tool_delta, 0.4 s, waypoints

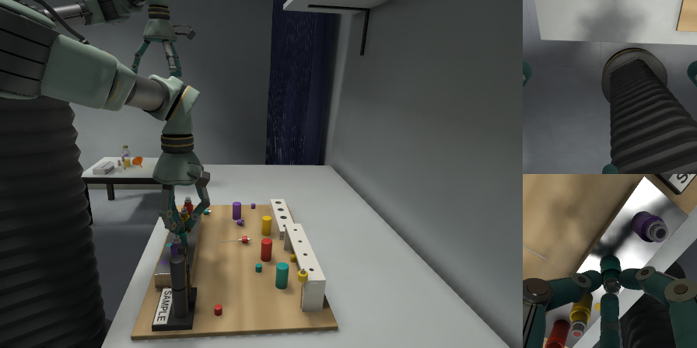R -151 310 570, 1 100 -5, -98 0 -20, 18, tips 0 -17 146, 16 9 146, -13 7 146. L -301 39 1012, 0 100 0, 61 0 -79, 142, tips 0 82 147, 71 -41 147, -71 -41 147. Base. Camera 400, 1 33 94, 100 -4 0

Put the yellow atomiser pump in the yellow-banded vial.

R514487468500500504507t500496501i502501500m495503501 L500500500 B500500500
